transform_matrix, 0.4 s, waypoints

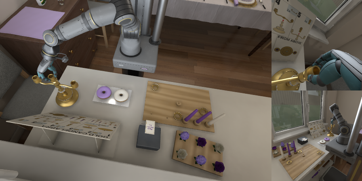R 416 -355 1004, 0 1 -100, 73 -68 -1, 23, tips 13 22 104, 19 56 105, 3 60 106. Base. Camera 775 108 1597, -52 -3 -86, -15 99 5
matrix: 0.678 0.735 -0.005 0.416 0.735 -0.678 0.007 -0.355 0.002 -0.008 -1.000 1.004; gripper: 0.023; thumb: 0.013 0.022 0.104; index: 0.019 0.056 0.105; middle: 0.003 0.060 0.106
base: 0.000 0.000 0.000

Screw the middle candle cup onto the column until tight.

matrix: 0.999 -0.037 -0.004 0.416 -0.037 -0.999 0.009 -0.357 -0.005 -0.008 -1.000 1.003; gripper: 0.008; thumb: 0.014 0.036 0.100; index: 0.017 0.046 0.102; middle: 0.004 0.049 0.103
